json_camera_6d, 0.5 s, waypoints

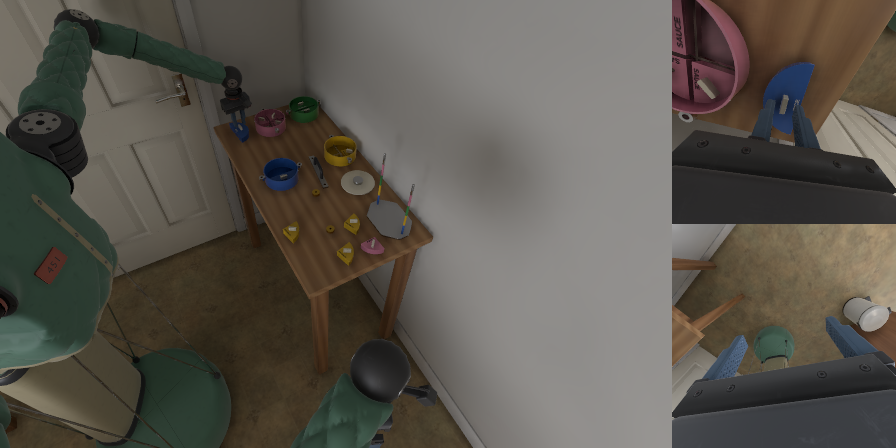R 60 345 755, -2 63 78, 6 78 -63, 110. L -409 -430 1714, -2 63 78, -83 43 -37, 26. Base. Camera 1129, 2 -63 -78
{"right": {"position": [0.060, 0.345, 0.755], "rotation": [0.998, -0.035, 0.055, 0.062, 0.777, -0.627], "gripper": 0.110}, "left": {"position": [-0.409, -0.430, 1.714], "rotation": [0.562, 0.651, -0.509, -0.827, 0.426, -0.368], "gripper": 0.026}, "base": [0.000, 0.000, 0.000]}

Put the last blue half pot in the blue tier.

{"right": {"position": [0.061, 0.345, 0.755], "rotation": [0.998, -0.035, 0.055, 0.062, 0.777, -0.626], "gripper": 0.110}, "left": {"position": [-0.409, -0.419, 1.729], "rotation": [0.564, 0.651, -0.508, -0.825, 0.427, -0.369], "gripper": 0.026}, "base": [0.000, 0.000, 0.000]}
